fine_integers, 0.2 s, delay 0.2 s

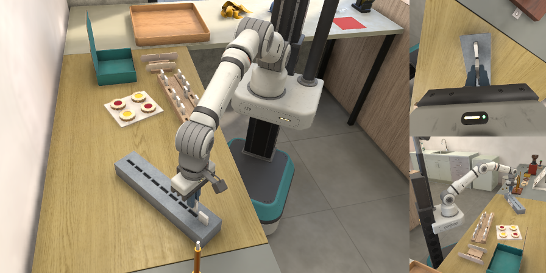R 762 -24 909, -1 0 -100, 94 -33 -1, 7. Base. Camera 1229 176 1612, -69 -26 -68, -39 92 4
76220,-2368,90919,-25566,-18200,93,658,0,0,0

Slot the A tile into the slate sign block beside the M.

76187,-2459,88500,-25568,-18203,85,0,-4,0,0
